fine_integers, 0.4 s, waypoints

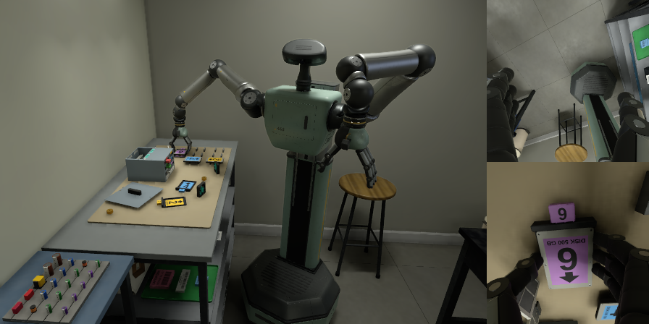R 62 -750 31, 9 7 -99, -53 85 1, 61, tips 0 -40 145, 23 38 147, 0 38 147, -23 38 146. L 494 341 331, 0 0 -100, 0 -100 0, 126, tips 0 76 145, 23 -74 147, 0 -74 147, -23 -74 147. Base. Camera 1375 551 718, -78 -50 -39, -55 84 2
6230,-74972,3076,-8444,29196,592,6086,0,-4038,14478,2303,3814,14651,0,3818,14654,-2303,3829,14640,49352,34135,33087,-31415,3,16,12610,0,7573,14487,2303,-7406,14654,0,-7406,14654,-2303,-7406,14654,0,0,0

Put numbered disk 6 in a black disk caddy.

6165,-75061,3014,-8468,29301,638,4706,0,-3890,14478,2303,3718,14650,0,3720,14653,-2303,3781,14640,49453,34076,33056,-31405,5,23,12610,0,7573,14487,2303,-7406,14654,0,-7406,14654,-2303,-7406,14654,2,-9,-4
